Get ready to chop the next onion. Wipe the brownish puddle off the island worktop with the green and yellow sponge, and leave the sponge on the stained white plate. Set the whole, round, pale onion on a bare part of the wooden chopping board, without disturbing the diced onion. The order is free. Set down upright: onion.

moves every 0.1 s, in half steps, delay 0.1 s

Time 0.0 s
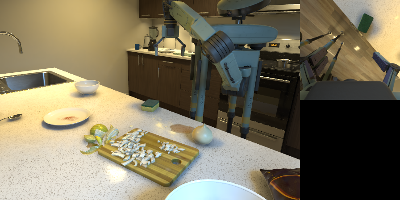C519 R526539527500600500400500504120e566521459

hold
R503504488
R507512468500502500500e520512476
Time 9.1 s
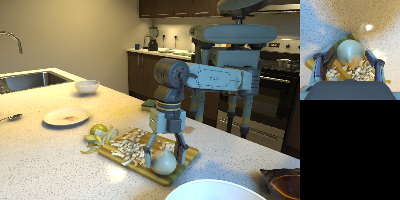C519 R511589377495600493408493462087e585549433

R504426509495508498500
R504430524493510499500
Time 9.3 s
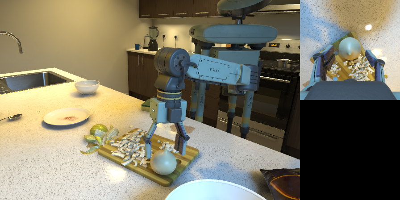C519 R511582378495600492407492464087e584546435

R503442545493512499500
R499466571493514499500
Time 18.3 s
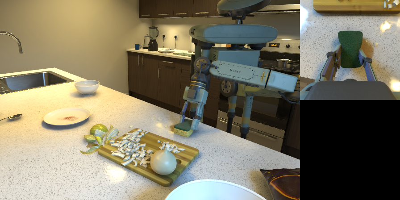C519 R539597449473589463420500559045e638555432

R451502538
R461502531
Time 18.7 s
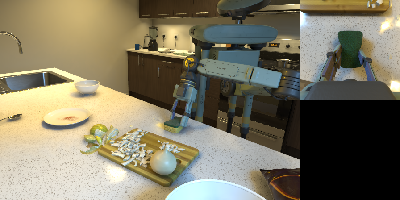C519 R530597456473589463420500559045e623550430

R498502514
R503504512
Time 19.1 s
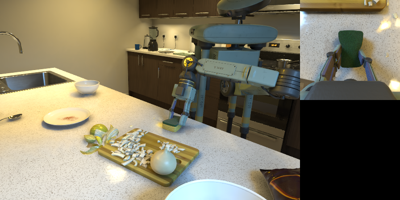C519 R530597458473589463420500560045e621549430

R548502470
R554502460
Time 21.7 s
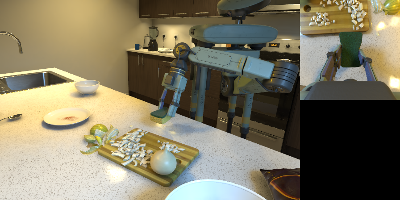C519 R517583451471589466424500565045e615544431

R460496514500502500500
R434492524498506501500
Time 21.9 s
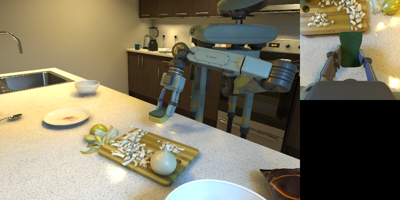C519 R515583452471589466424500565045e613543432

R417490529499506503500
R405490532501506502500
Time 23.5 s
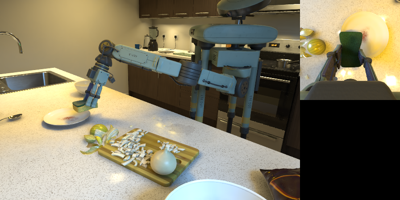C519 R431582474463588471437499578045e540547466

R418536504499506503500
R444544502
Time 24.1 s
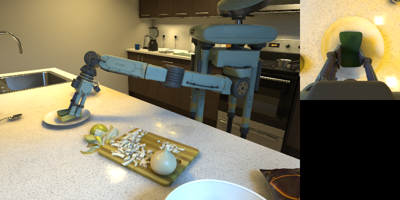C519 R415593475461588472439499579045e527556487

R498508501498500501534
hold
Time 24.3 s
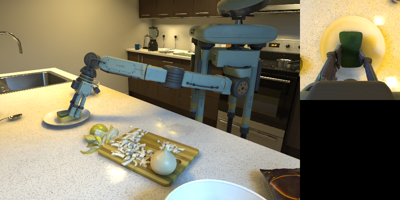C519 R414594475461588472439498579045e527557487

hold
R499502498
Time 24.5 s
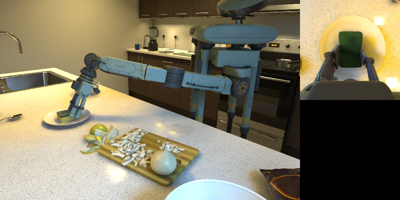C519 R414595475461588471439499580057e527557487

hold
hold
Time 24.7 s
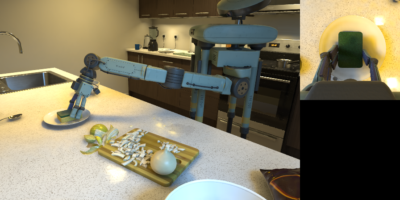C519 R414595475461588471439499579070e527557487

hold
hold
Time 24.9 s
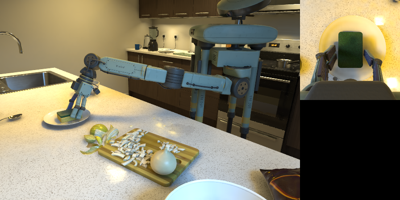C519 R414595475461588471439499580079e527557487

hold
hold
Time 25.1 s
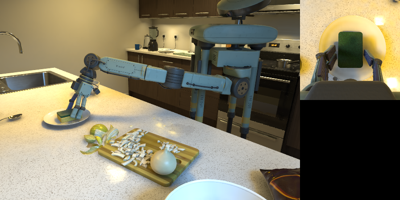C519 R414595475461588471439499580079e527557487

R509482505500500500504
R517464512500500500512
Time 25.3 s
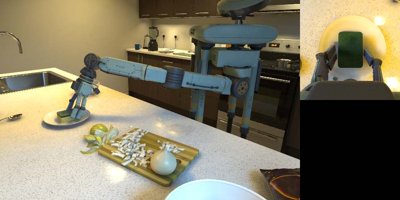C519 R414595475461588471439499579079e527557487

R527444516
R539434518502500499517
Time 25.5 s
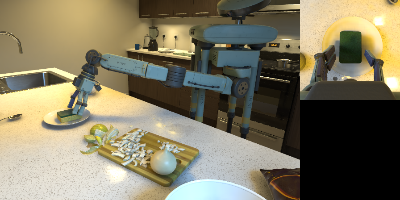C519 R416590476461587471439499579087e528555485

R550426517
R555430515500500500508
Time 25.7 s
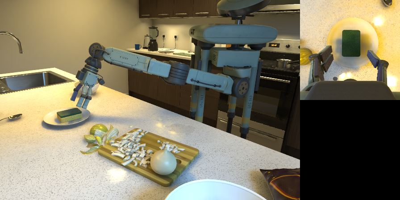C519 R421582478461588472439499579100e531551481

R546444510
R534458507
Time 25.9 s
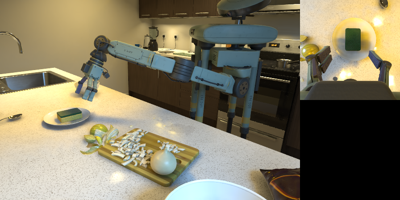C519 R427575480460587471439498580104e535546476

R520474504
R511488504
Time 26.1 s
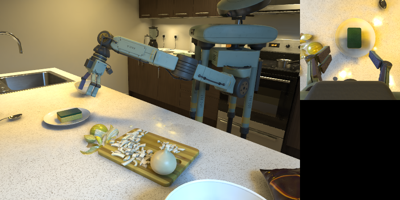C519 R430571480460587472439498579104e537543474

R504496500
hold
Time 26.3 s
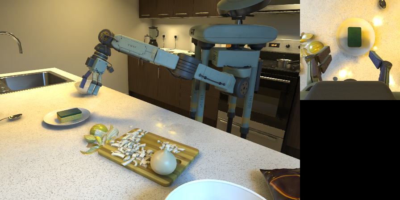C519 R431570481461587472439498579104e538542473

hold
hold
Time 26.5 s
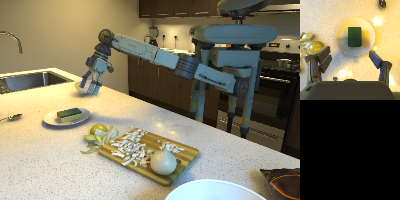C519 R431570480461588472439498579104e538542473

hold
hold
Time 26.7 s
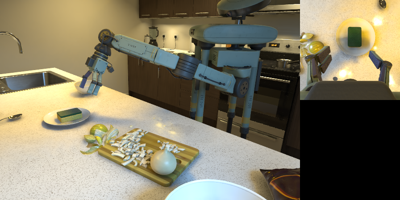C519 R431570480461588472439499579104e538542473

hold
hold
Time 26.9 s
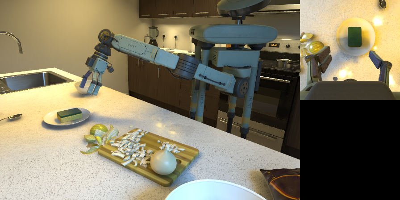C519 R431570480461588472439499579104e538542473

hold
hold
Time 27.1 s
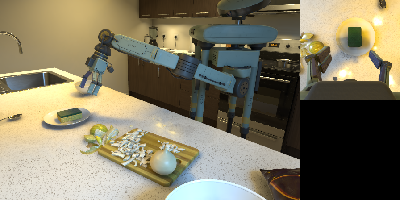C519 R431570480461588472439499579104e538542473

hold
hold
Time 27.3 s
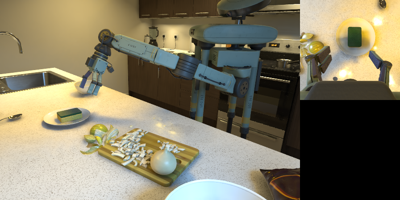C519 R431570480461588472439499579104e538542473

hold
hold
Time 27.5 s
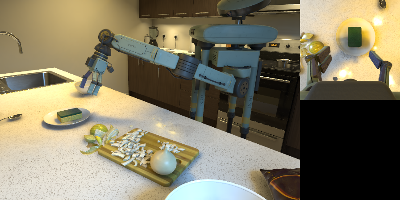C519 R431570480461588472439499579104e538542473

hold
hold
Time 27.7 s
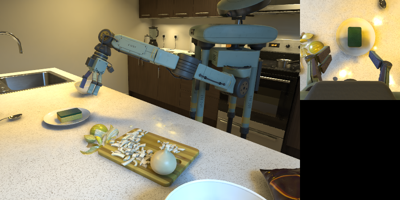C519 R431570480461588472439499579104e538542473

done
